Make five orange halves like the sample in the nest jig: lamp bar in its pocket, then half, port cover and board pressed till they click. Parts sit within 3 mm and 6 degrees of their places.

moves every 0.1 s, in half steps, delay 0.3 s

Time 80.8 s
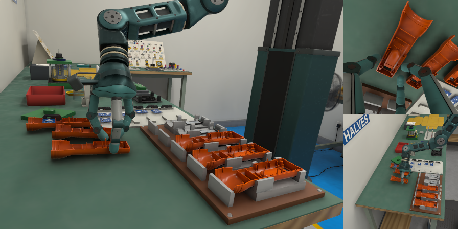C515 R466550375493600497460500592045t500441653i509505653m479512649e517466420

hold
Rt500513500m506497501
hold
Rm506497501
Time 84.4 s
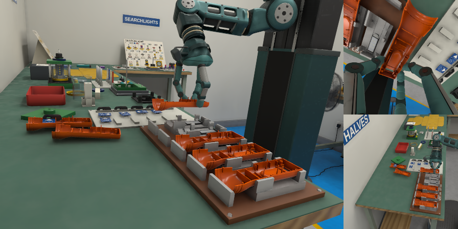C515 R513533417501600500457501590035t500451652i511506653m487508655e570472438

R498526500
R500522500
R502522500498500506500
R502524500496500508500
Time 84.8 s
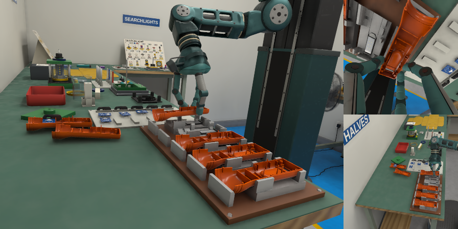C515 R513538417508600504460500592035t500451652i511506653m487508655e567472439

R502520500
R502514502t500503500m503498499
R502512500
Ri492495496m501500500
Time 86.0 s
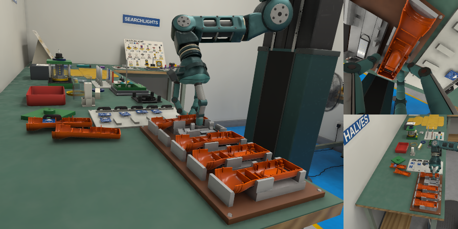C515 R513545418504600502460499591038t500440653i509505653m490506652e567472438

Rt500506500i498499497m498501502
Rt500503500m501500502
Rm502499501
Ri497498499m502499501
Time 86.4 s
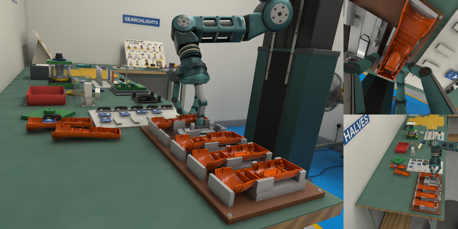C515 R512545417504600502460499592040t500438653i509505652m489506651e567472438

Ri497498501m501499501
Ri495497500m500500501
Ri494497500
Ri495497499m499501499
R506500498m497502499
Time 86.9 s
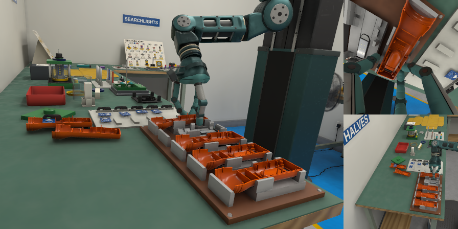C515 R513545418504600502460499592038t500440653i509505652m490506653e567472438

R506496500i497498497m495503499
R504478500i501501498m496502499
R500460498500498500500i504503500
R480450487498488502500i505503500m501500501
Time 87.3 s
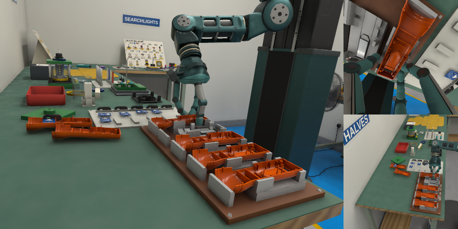C515 R512545418504600502460499592038t500440653i508504654m489506652e567472438

R453450472498478504500i502501500m503498501
R418468455496464508500i499499500
R398490443496454510500
R388500438498450510500i498499500
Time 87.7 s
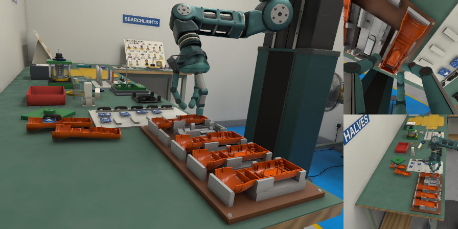C515 R510536416502600502455500589042t500440653i511506653m486508652e567472438

R390500436498450512500
R392498437498448512500
R394498439500450512500
R398500441502454512500
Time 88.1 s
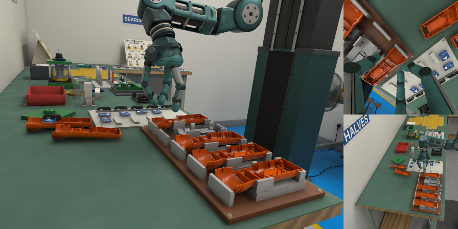C515 R491534405496600500431497573039t500440653i510506653m489506653e545474435

R410502449502458512500
R437504464500470508500
R465508479500484504500
R488506492500494502500
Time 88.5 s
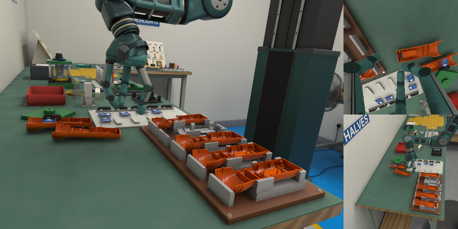C515 R465534391487599497409489539039t500440653i509505652m489506653e520468425

R498502500500498502500
hold
hold
Rt500514499i503502500m494503499
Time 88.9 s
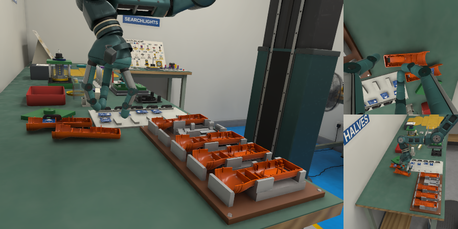C515 R458535387484599496405486528039t500440653i509505652m489506653e510463420

Rt500518501
Rt500511503m492504501
Rt500509503m490506502
Rt500511501m490506502
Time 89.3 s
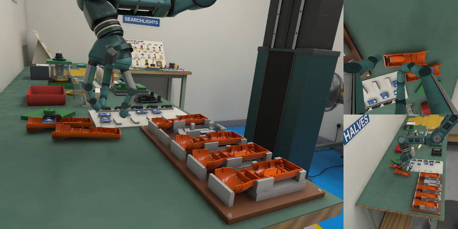C515 R458535387484599496405486528036t500447653i510506652m487507652e511463420

Rt500514500m490506502
Rt500515499m490506501
Rt500514499m490506501
Rt500514498m490506500
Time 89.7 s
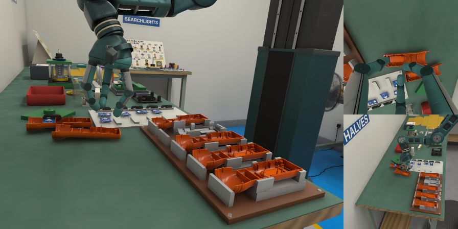C515 R459535387484599496405486528036t500460656i512507652m478513654e511463420

Rt500512498m490506500
Rt500508498m490506499
Rm490506499
R500504498m490506499
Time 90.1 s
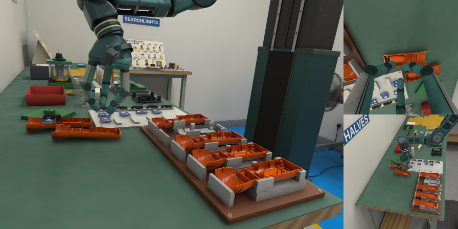C515 R458535387484599496405486528033t500480654i512507652m465520655e511463420

R504528486500496500500m490506499
R505554476500494500500m492504499
R503562474500494502500
R501554482m498501499
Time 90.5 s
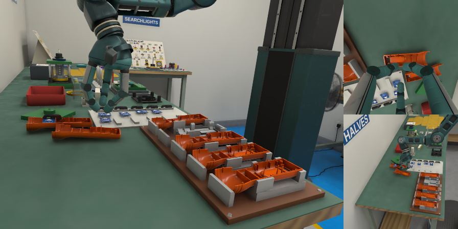C515 R458536386484599496405485528038t500486652i512507652m453527654e510463420

R502540492
R502528498
R500516502
R500508504
